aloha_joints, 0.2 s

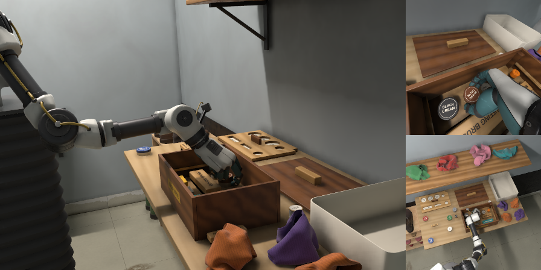R joints 17 33 74 17 -60 66, 523 -515 44, 27 29 -92, 47 -87 -13, 42, tips 15 18 125, 24 74 125, 6 75 125, -10 43 56, -22 42 51. Torso joints 378. Base. Camera -71 -1401 476, 49 83 -27, 85 -52 -6
[0.296, 0.578, 1.291, 0.295, -1.040, 1.148, 0.44, 0.015, 0.018, 0.125, 0.024, 0.074, 0.125, 0.006, 0.075, 0.125, -0.010, 0.043, 0.056, -0.022, 0.042, 0.051, 0.378, 0.000, 0.000, 0.000]

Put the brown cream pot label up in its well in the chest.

[0.297, 0.577, 1.291, 0.294, -1.040, 1.148, 0.58, 0.016, 0.011, 0.125, 0.024, 0.082, 0.126, 0.006, 0.082, 0.125, -0.010, 0.041, 0.060, -0.021, 0.040, 0.056, 0.378, 0.000, 0.000, 0.000]
